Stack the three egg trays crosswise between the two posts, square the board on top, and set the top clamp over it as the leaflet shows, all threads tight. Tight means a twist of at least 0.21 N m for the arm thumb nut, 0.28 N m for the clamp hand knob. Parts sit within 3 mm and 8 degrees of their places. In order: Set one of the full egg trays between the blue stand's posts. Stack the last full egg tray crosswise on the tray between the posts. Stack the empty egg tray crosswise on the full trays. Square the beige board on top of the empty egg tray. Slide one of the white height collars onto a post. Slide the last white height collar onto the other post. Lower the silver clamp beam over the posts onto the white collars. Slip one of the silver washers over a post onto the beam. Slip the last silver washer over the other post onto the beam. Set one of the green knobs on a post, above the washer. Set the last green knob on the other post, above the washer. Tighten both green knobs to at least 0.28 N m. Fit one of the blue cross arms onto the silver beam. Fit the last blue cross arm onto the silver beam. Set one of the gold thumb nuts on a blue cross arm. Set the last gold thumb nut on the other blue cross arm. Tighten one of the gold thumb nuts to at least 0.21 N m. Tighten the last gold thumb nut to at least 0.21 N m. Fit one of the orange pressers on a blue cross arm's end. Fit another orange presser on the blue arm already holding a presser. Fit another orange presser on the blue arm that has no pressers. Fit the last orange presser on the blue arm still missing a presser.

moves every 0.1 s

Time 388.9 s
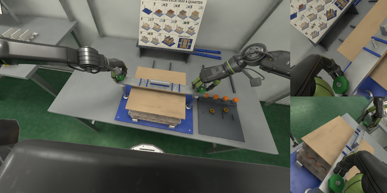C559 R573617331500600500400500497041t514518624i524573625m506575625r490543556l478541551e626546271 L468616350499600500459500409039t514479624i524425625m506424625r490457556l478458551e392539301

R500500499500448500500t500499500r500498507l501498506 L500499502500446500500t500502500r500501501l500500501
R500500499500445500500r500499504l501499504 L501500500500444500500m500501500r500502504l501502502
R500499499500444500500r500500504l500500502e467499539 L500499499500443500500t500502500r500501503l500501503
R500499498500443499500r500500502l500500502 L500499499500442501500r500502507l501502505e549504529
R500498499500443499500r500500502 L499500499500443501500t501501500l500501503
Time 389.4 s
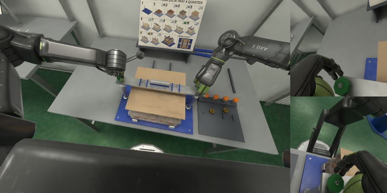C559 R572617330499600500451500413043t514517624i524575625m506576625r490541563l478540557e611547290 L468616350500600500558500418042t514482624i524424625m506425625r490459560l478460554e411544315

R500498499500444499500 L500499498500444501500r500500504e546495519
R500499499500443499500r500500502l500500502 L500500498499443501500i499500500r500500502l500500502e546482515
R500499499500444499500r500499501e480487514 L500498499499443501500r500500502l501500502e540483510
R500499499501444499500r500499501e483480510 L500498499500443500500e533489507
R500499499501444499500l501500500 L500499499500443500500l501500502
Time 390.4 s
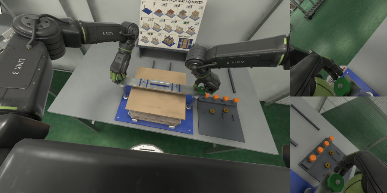C559 R573617330500600499600501502043t514517624i524575625m506576625r490540566l479539559e604534295 L468616350500600500540500592042t515482624i523424625m506425625r490460566l479460559e432546322

R499498499500444500500 L499499499500444500500
R499499498500444500500e535505467 L499499499500444500500e468502492
R500499498501445501500e541515457 L499499499501445500500
R501499499501445501500e542518449 L500498499501445500500e455502483
R501499499501446500500 L500498498501446499500
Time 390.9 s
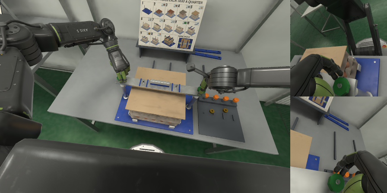C559 R572617330499600499547501588043t514517624i524575625m506576625r490540566l479539559e623537275 L468616350499600500441499580042t515482624i523424625m506425625r490460566l479460559e414547316

R501499499500447500500 L499500498501447499500
R500499500500455500500 L499499499501454499500
R501499500500462501500 L499499499501461499500
R501500500500465501500 L500499499501465499500
R502499501501476501500 L500499499500476499500
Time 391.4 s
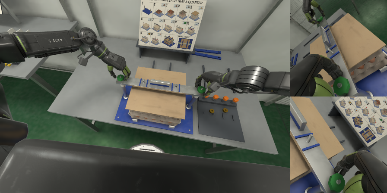C559 R572617330500600499467501594043t514517624i524575625m506576625r490540566l479539559e631538259 L468616351500600500400500509042t515482624i523424625m506425625r490460566l479460559e396545305

R501498501501490501500 L500498499m500499500
hold
L500499498501500500500
R500499499
L499499499500500500500
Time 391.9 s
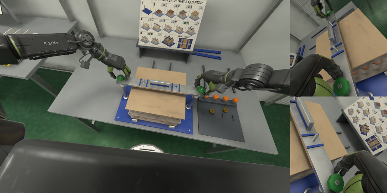C559 R573617330499600500458500591043t514517624i524575625m506576625r490540566l479539559e631537258 L468616350500600501400500501043t515482624i523424625m506424625r490460566l479460559e394544303

hold
Rt501503500i500497500m500498500 Lt500498500i500502500m500503500
R500499499500501500500t501505500i500495500m500495500 L500499499500501500500t500496500i500505500m500505500
R500500499500502500500t500505500i500495500m500495500 L499500499500502500500m500505500
R500500498500513500500t500505500i500495500m500495500e501513500 L499500499500513501500t500496500i500505500m500505500
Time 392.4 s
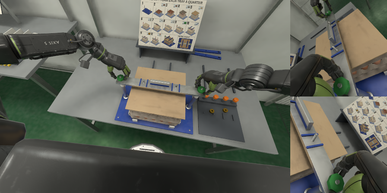C559 R573617330499600500460500592036t515521624i524572625m506572625r490540566l479539559e631537258 L468616351500600500400500502036t515479624i523428625m506428626r490460566l479460559e394545303

R499500498500529500500t500504500i499500500m500496500e501522504 L499500499500529501500t500497500i500504500m500501500
R500499499500539500500t501510498i499494499m500494498e498526511 L500500499500539500500t500497501i500501500
R500499500500545500500t503525492i498486496m499486494r500500497l500500498 L499500499500545500500t500496499i500504499m500504498e533507524
R499499499500550500500t505537486i498481494m499483493 L499500498500550500500t502479494i499512497m500512496r500500498l500500498
R498498500500554499500t505533488m499485494l501500497 L499499499500554500500t503467487i498519494m500518493r500500497
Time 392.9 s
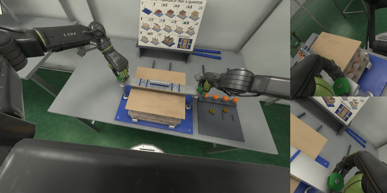C559 R573618330499600499531502595030t514525624i524570625m506569625r490540564l479539558e628546268 L468616351500600501427499569032t516477624i524429625m506429625r490460566l479460559e409548314

R499498500500556499500m500485495r500500497 L499499499500555500500t502472491i498515496m500515495l501500497
R499498500500557499500t505529490i497484496m500487496l501500498e466504548 L499499499500556501500t502471490i498516496m500515495r500500497
R499498500500556499500t505526492i498486497m500489497r500500497l500500498e464502543 L499499499500555501500t502469488i498517495m500516494r500500497l501499498
R499498500499555499500t505522494i498489498m500491497r500500497l500500498e463487538 L499499499500555501500t502470489i498516495l500500498e523498506
R499498499499556499500t505517496i499491498m500493498l500500498e462471533 L499499499500556501500t501473491i498514496m500513495r500500497l500500498e529485506
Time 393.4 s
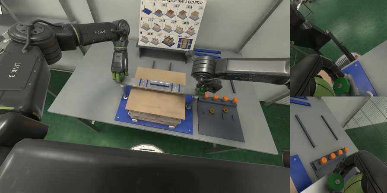C559 R573617330498600500598502522030t513524624i524569625m505569625r491540560l479539554e611545290 L468616350500600501522499598030t516476624i524431625m506430625r490460561l479460555e429549322

R500498499499557499500t504513497i499493498m501495498r499501497l500501498e466475526 L499499498500557501500t500481495i499510498m500509497l500500498e525477504
R500498500499557499500t503509498i499494499m500497499l500501498e474486518 L499499499500557500500t499484496i499507498m500507498r500499497l500499498
R500498500500557499500t502508498i499495499e482496512 L499499499500556500500t499484496r500499497l500499498
R500498499500557499500t503512498i499494499m500496499r500501499l500501499 L499499498500556500500l500499498
R500498499500557500500t504517496i499492498m500494498r500502499 L499499498500556500500t500480494i499509498m500508497r500499498
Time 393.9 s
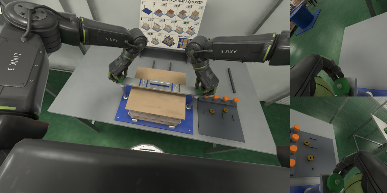C559 R573617330500600500566500425031t514522624i524569626m506569625r490541557l479541552e600540299 L468616350500600501596500528031t516477624i523431625m506431625r490459557l478459552e434538322

R500498499500556501500t504522494i499490497m500492497l500501499 L499498498500555500500t501472491i499512497m500511496l500499499
R500498499500556500500 L499498498500555500500t501470490i499513497m500512496r500499499
R500498498500556500500t504520495r500501499 L499498498500555500500t501469489i498514496m500513495r500499499
R500498498500557500500t505521494i498490497e522504482 L499498498500555500500t500470490m500513496
R500498498500557501500t505522494i498489497m500492497 L498498498500556500500t500472491i498513497m500512496r500499499
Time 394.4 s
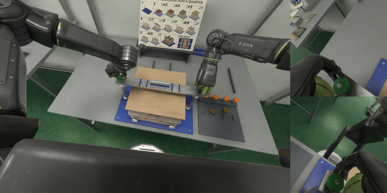C559 R572617330500600500468500405030t514523624i524569625m506568625r490543556l478542551e608544293 L468616350499600500572500430030t517476624i524431625m506431625r490458556l478458551e422530317

R500497498500556501500 L499498498500555499500t500474492i498512497e449505479
R500497498500557500500t505523494 L498498498500555499500t499476493i498511498m500510497e445513474
R500498498500557500500m500491497 L498498498500556499500t498480494i498510497m500509497
R500498497500557501500 L498498498500556499500t498482495i499509498m500508498
R500497497500549501500t506522494m500492497 L498498498500548499500t497484496i499509498
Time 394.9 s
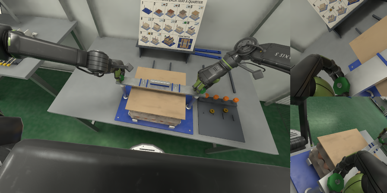C559 R573617330501600499402500481030t513523624i524569625m506568625r490543556l478542551e624545274 L468616350498600500476499403031t517475624i524430625m506430625r490457556l478458551e398532304

R500497497500540501500 L498498498500540498500t498483495m500509497e490486487
R499497498501536500500t507520494 L499499498499535498500i498511497
R499497498501527500500 L498498499499525498500m500510496
R499497497501513501500 L498497499500512499500t500480494i498512497m500512496
Lt500476492i498514496m500514495
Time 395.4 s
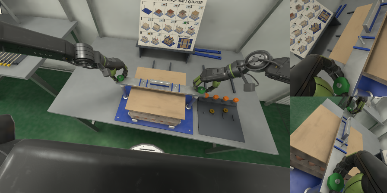C559 R573617330500600500406500535030t515524624i524570625m506569625r490543556l478542551e629543263 L468616350499600500428500430031t515475624i524430625m506429625r490457556l478458551e397524301

R498497497500501500500t505522494i498487497m500490497 Lt501474491i498515496m500515495
hold
hold
Lt500475492m499515495
R498497497500499500500t503511498i499493499m500495499 L499498499500498499500t500487497i499508499m500508498
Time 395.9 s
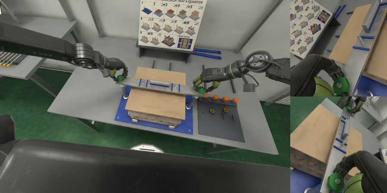C559 R573617330500600500406500535030t514524624i524570625m506569625r490543556l478542551e630543262 L468616350499600501428500431030t516475624i524430625m506429625r490457556l478458551e397524301

R498498497500498500500t501500500i501500500m500499500 L499498500500497499500t500500499i500500501m500501500e497505500
R498498497500489500500t500498500i500502500m500502500 L499499499499489499500t500502500i500498500m500498500e491519499
R498498498500474500500t500496500i500504500m500504500 L500499499499474500500t500504500i500496500m500496500e484537498
R498499498500463500500t501495500i499505500m500506500r500499502l500499501 L499499499500462500500t500504500i500495499m500496499e490545502
R499499499500455500500m501505499r500497503l501497503 L498499501500454500500
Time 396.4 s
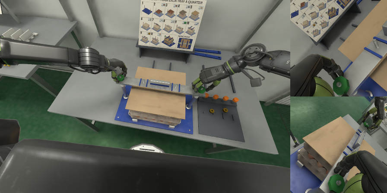C559 R573617330500600500400500494041t515519624i524575626m505575626r490542557l478541551e627544270 L468616350499600500463499407040t515480624i525425625m506424625r490457556l478458551e393537301

R500499500500448500500m501503499r500498506l501498505 L499499501500448500500i500499500m500499500r500500501l500500501
R500499501500445500500r500499504l500499503 L501499501501445500500t500502500r500502504l501502503
R500499501500444500500r500500503l500500502 L501499500501444500500i499501500m500501500r500503505l501503504
R500498500500443500500r500500502l500500502 L500499499500443500500t500501501i499500500m500501500r500502506l500501503e547505529
R499498499500444500500r500500502 L500499498499444501500l500501502
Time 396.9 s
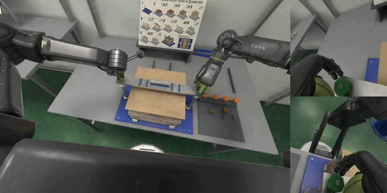C559 R573617330499600500454499411044t515517624i523576626m506576625r490540562l478539556e612546289 L468616351501600501561500421043t515482624i524425625m506424625r490460561l478460555e410543314

R499499499500445499500r500500502 L500499498499444501500l500500502e544505520
R499499499500444499500r500500502l500500502e475492520 L500500498499443501500r500500502e546491516
R500498499501444500500r500500502 L500500499499444501500r500500502l500500502e543482512
R500498499501444500500r500500502 L501498499500444501500r500500502e535489508
R500499500501444499500l501500501 L500498499500443501500r500500502l500500502e528494505
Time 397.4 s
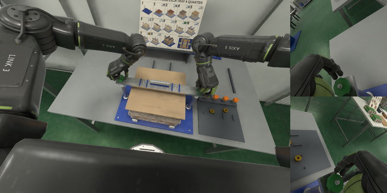C559 R573617330499600500555500416044t515517624i523576626m506576625r490540565l478539559e602543298 L468616350499600500599501514043t515482625i524424626m506424625r490460565l478461557e431540321

R499499500500445499500 L500499499500444500500
R499498499500444499500 L500498500500444499500
R499498499501444500500 L499499499500444500500l501500501e500514501
R499499499500444500500 L499499499500444500500
R500499499500445500500e515486485 L500499498500445500500
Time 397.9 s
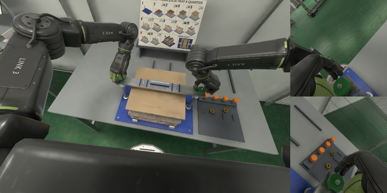C559 R573617330499600499600501507044t515517624i523576626m506576625r490540566l479539559e604537295 L468616350499600500536500593043t515482625i524424626m506424625r490460566l479461559e434545322

R500499499500444500500 L499499499500444500500
R499498499501445500500e530501471 L499499499501445500500
R499498499501445500500e539512461 L499499499501445500500
R500499499500445500500e539515454 L499499499501445499500
R501499499500446500500 L499499499501445499500
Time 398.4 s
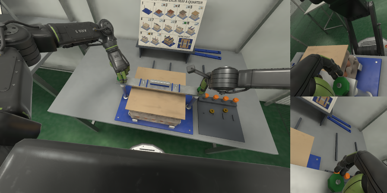C559 R572617330500600498544501590044t515517624i523576626m506576625r490540566l479539559e621537277 L468616351499600500437499578043t515482625i524424626m506424625r490460566l479461559e415547317

R501499499501447501500 L499498498501447500500
R501499499501452501500 L499498499501451500500
R501499500500460501500 L500499499501459499500
R501500500500464501500e504491486 L500500499501464499500
R502499501500472501500 L500499499501472499500
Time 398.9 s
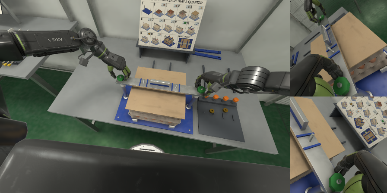C559 R572617330500600499465501594044t515517624i523576626m506576625r490540566l479539559e630537260 L468616351499600500400499508043t515482625i524424626m506424625r490460566l479461559e397544306

R502498501501486500500 L500498499501486499500
hold
L500499498500500500500
hold
hold
R499499499500501500500t500505500i500494499m500496500 L499499499500501500500t500494500i500505500m500505500
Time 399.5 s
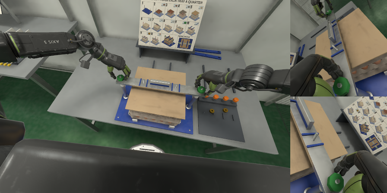C559 R573617330500600500459500591044t515517624i523576626m506576625r490540566l479539559e630535259 L468616351500600500400500501042t515482625i524424626m506424625r490460566l479461559e395542304

R499499500500505500500e501507501 L499499499500505500500
R499500499499518500500m500496501e503520500 L500500499500519500500i500505500m500505500
R499500499500533500500t500499500i500496500m500496500e501528505 L500500499500533500500t500497499m500502499
R500499500501543500500i500501500m500496500e496524516 L499500499500542500500t501484496i499508498m500507497r500500498l500500499
R500498500501548500500t501511498i500496499m500495498 L499499499500548500500t502470490i499514496m499513495r500500497l500500497
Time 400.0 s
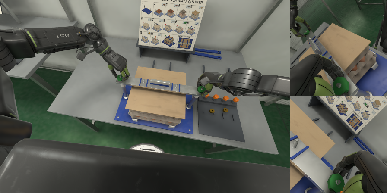C559 R573617331499600499510501599036t515520624i524571625m506571625r490540566l479539559e631545261 L468616351500600500414500551031t516475624i523430625m506428625r490460565l479461559e402546310

R500498500500552500500t503529492i498488497m499488496r500500497l500500498 L500499499500552500500t503463485i498519494m499519493
R500500499500554500500t505542483i498480494m499481492 L501499499500554500500t503465485i498517494r500500497
R500499499500556500500t505542482i498480494m499480492l501500497 L501499498500556500500t502465486i498518495m500519493r500500497l501499498
R500499499499556499500i498479494m499479492r500500497 L501499498500556501500t502468487i498516495m500517494l501499498
R499499499499557499500t505539483i497480494m499480492l501501498e462490543 L501499497500557501500t501470489i498514496m500515495r500500497l501499498e527500508
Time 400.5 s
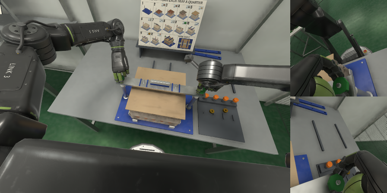C559 R573617330499600500590501543030t514525624i525569625m506570625r491540562l480539556e617549284 L468616350500600501499499600029t517475624i524432625m506430625r491460561l479460555e425548320

R499499498499557499500t505536486i497483495m500482494r500500497l500500498e460472538 L500499497500557501500t500474491i498511497m500512496l500500498e531492509
R500499497499556499500t505530490i497485496m500485495r500500497l500500498e463473530 L500499497500557501500t499479493i499508498m500510497r500499497l500500498
R500499498499557500500t504524493i498488497m500487496l500500498e470482522 L500499497500557501500t498482495i499507499m501508498l500500498e520483503
R500499498499557500500t503519495i498490498m500490497r499501497l500501498 L500499497500556500500t498484496i499506499m501507498e514478501
R499499498499557500500t502514497i499493498m500492498l500501498e487502509 L499499497500557500500t498483496r499499499l500499499
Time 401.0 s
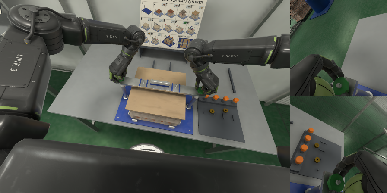C559 R573617330500600500582500442031t515524624i524570625m506571625r490541558l479540553e601540297 L468616350500600500586499551030t517476624i524431625m507430625r491459557l479460552e435540322

R499499498500556500500t502512497e492500505 L499499497500557501500r499499499l500499499
R499499498500556500500t501515496i499492498m500492497r500501499l500501499 L498499497500557501500t498480495
R499499498500556501500t502521494i499489497m500489496 L498499497500557500500t498479494i499507498m499508497r500499499l500499499
R499499498500556501500t502529491i498485496m500486495r500502499l500501499 L498499497500556499500
R499499498500556500500t503533488i498483495m499484493e518506487 L498499497500556500500
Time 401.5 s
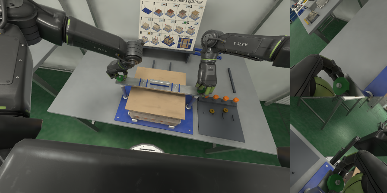C559 R572617330499600499490499401031t515523624i524569625m507570625r490542556l478542551e603543296 L468616350500600500587500450030t517476624i524431625m506430625r490458556l478458551e428531319

R498499499500556499500t503534488m499484494 L497499497500557500500t498478493i499508498m500509497r500499499e462490486
R498498499500556499500t504533488e528507476 L497498497500557499500t498476493i499510498m500510497e451505482
R499498499500555500500t504532489 L497498497500557499500t498475492m500511496e445512477
R499499499500556500500t503530490i497485496m499485495 L497498498500557499500e443516471
R499498499501556500500t503527492i497487497m500487496 L497498498500556498500t497478493
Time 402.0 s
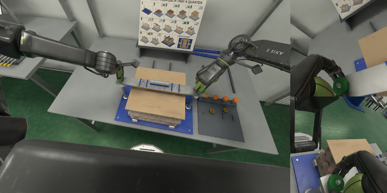C559 R573617330500600499408500460031t515524624i524569625m506570625r490543556l478542551e619545282 L468617350498600499499499400030t516475624i525431625m506430625r490457555l478458551e404534309

R499498499501553500500t503525493i498488497m500488496 L497498498501554498500t497479494i498508498m500510497
R499499499500543500500t503523494i498489497m500489496 L498498498501545499500t497481495m500509497
R499499500500535500500t503520495 L498498498500536499500t497482495
R499499499500532500500t502519495i499490498m500490497 L498498499499532498500t497483495e501479495
R499498499500522500500t502516496i499492498m500492497 L498498500500523498500i499508498
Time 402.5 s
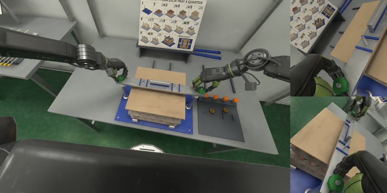C559 R573617330499600499405499532031t515523624i524569625m507570625r490543556l478542551e629543265 L468617350499600499432499427030t515475624i524431625m506429625r490457555l478458551e395530301

R499498499500509500500t502518496i499491498
Rt502520495i498490498m499490497
Rt503522494i498489497m499489496 Lt499482495i498508498
hold
Rt503523494m500489496
Rt503525493i499488497m500488496
R500498500i499487497
hold
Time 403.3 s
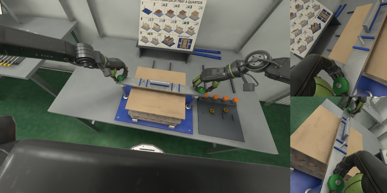C559 R573617331499600499406500535031t515524624i524569625m506570625r490543556l478542551e629543264 L468617351499600500429499430030t515475624i524431625m507429625r490457555l478458551e396528301

Rt502521494i498489497m500489496
Rt502520495m500489497
hold
Rt501514497i499493498m500493498 Lt499487497i499506499m500507498
R499498499500499500500t500503500i500498500m500498500 L498498500500499499500t500497500i500501500m500502500
R499498499500494500500t500499500i500501500m500501500 L499498499500494499500t500502500i500498500m500498500e494511498
R499499499500480500500t500497500i500504500m500504500 L499499498500480500500t500503500i500496500m500496500e488530497
R499499499500467500500t500495499i500506499m500505499r500500501l500500501 L499499499500467500500t500506500i500494500m500494500r500500501l500500501e489541499
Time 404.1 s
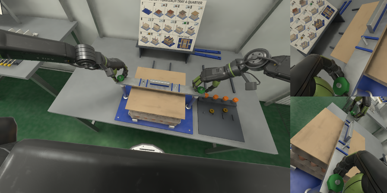C559 R573617331499600499402499522035t516521625i524572626m506572626r490543556l478542551e628544267 L468617350499600499439499421035t515477624i524428625m507426625r490457555l478458551e393534301

R499499499500459500500t499495500i500505500r500499502l500498504 L498498500501458500500i499495500m500495500r500502504l500502504e499535506
R499499499501452500500t500497500i500503500r500498506l500499503 L499498500501451500500m500499500r500503505l500501503
R500499499501446500500r500499504l501498505 L500499499501446500500t500501500r500502506l500501504
R500500499500445500500t500501500i500499500l501500503e467502543 L501500499500445500500i500501500
R500499499499444500500r500498503l500500503 L501499499500444501500i500501500r500500502l501502504e546502531
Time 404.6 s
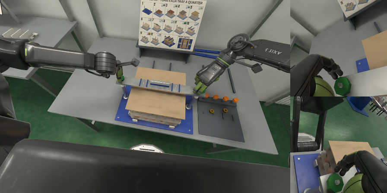C559 R573617330499600500423499436044t515517624i524576625m506576625r490541561l478540556e616546285 L468616351501600500526500403044t515482625i523424626m507423625r490460562l478459555e402546310

R499499499500444499500r500498504l500500502 L500499498500444501500r500500502
R499499499501444499500 L500499498500443501500r500500502l501501503e545504522
R500499499500444499500r500500502l501500501e473494521 L499500497499444501500r500500502e545489518
R500498499500444499500r500501501l501500501 L499499497499445501500r500500502e545477514
R499497499501443499500r500501501 L500497499499444501500l500500501e541478510
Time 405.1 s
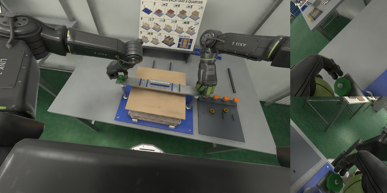C559 R573617330499600500518500402043t515518624i524576625m506576625r490539565l479540558e602543297 L468616350500600501597500475043t515482625i523424626m507424625r490460565l479461559e426542320

R500501499501444499500 L500500499499444501500e530494506
R500499500500444499500l500499501 L500498499500444501500e523499504
R499498499500445499500 L499499499500444500500
R499498499500445500500 L499498500500444500500
R499499499500445500500 L498499498500445500500e496513501
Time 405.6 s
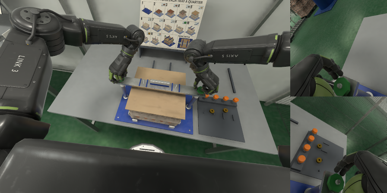C559 R573617330499600500594500467043t515518624i524576625m506576625r490540566l479539560e601537297 L468616350499600500569500572043t515482625i523424626m507424625r490460566l479461560e435543322

R500499499500445500500 L499499499500445500500
R500498499501445500500e520487481 L499499499500445500500
R499499499501445500500e529496474 L499499499501445500500
R499499498500444500500e538511464 L499499499501444500500
R500499498500445500500e540517456 L499499498500445500500
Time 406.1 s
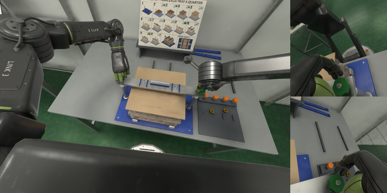C559 R573617330500600499575501566043t515518624i524576625m506576625r490540566l479539560e615535284 L468617350499600500472500596043t515482625i523424626m507424625r490460566l479461560e423546320

R501499499500445501500e540518448 L500498498501444499500
R501499500501446501500 L500498499501445499500
R501499499501449500500 L499498499501449500500
R501499500501456500500 L499499499501456500500
R501499500500462501500 L500499499501462499500
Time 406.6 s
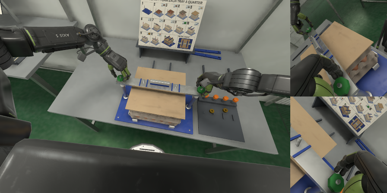C559 R572617330501600499489501599043t515518624i524576625m506576625r490540566l479539560e630540262 L468616351499600500405499531043t515482625i523424626m507424625r490460566l479461560e401544309

R501499500500467501500 L500499498501468499500
R502498501501480501500 L500499498501481499500
L500499498500493499500
L499499499500499500500
hold
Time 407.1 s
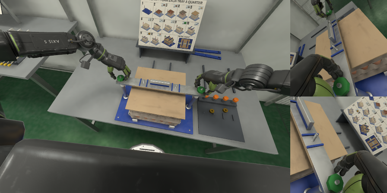C559 R573617331500600500458500591043t515518624i524576625m506576625r490540566l479539560e631538258 L468616351500600500400500500043t515482625i523424626m507424625r490460566l479461560e395541304

hold
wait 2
R500500499
L500499499
hold
hold
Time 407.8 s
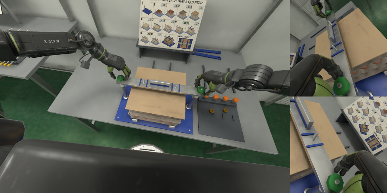C559 R573617331499600500459500591043t515518624i524576625m506576625r490540566l479539560e631538258 L468616351500600500400500501043t515482625i523424626m507424625r490460566l479461560e395541304

R499499498500501500500t500505500i500495500m500495500 L500500499500501500500t500495500i500505500m500505500
R499500498500504500500 L500500499500504500500
R499500498499518500500t500505500i500495500e500514503 L500500499501518500500t500495500i500505500m500505500
R499499499500532500500t500504500i500496500m500495500e499521507 L499499499501532500500t500495500i500504500m500505500
R500499499501541500500t501509498i499495499m500495499r500500499l500500499 L500499500500541500500t501485496i499508498m499507497r500500499l500500499
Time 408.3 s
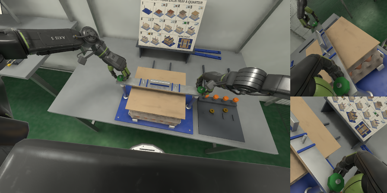C559 R573617330499600499491501600034t514522625i524571626m506571625r490540566l479539560e631543259 L468616351500600501406500534034t516478625i524429626m507428626r490460566l479461560e399543307

R499499500500547500500t503526492i498487497m499488496r500500497l500500498 L500500500499547500500t502469489i498515495m499515494r500500497l500500497
R499499500500551500500t505539483i497480493m499482492l501500497 L500500499500551500500t502463485i498518494m499518492l501500497
R499498500500554499500t505537485i498481494m499483493r500500497e473501550 L500499499500554500500t501467487i498516495m500516494r500500497
R499498500500556499500t506536486i498480494m500483494r500500497l501501497 L500499499500556501500t501467487i498517495m500517494r500500497l501499497
R499498500500557499500t506533487i498482494m500484494r500500497 L501499499500557501500t501468488
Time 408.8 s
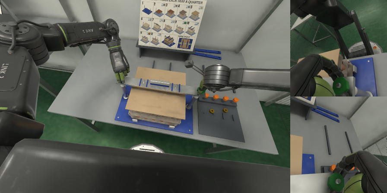C559 R573618330499600499578501563029t513525624i524569625m506569625r490540562l479539556e621546280 L468617351500600500476500597030t516475624i523431625m506430625r490460561l479460555e421548319

R499498500500556499500t506530490i498484496m500487496r500500497l500500498e465498540 L501499498500556501500t501471490i499515496m500515495r500500497
R499498500499557499500t506524493i498488497m500490497r500500497l500500498e462483537 L500499498500557501500t500474492i499513497m500514496r500500497l500500498
R500498500499557499500t505519495i498490498m500492498l500500498e464476530 L500499498500557500500t500477493i499511498m500511497l500500498
R500498499500556499500t505514497i498492498m500494498r500501497l500501498e469479522 L500499498500556500500t499480494i498509498m499510497r500499498l500500498
R500498499500556500500t504511498i498494499m500495499l500501498 L500499498501556501500t499483496i499507499m499508498l500499498
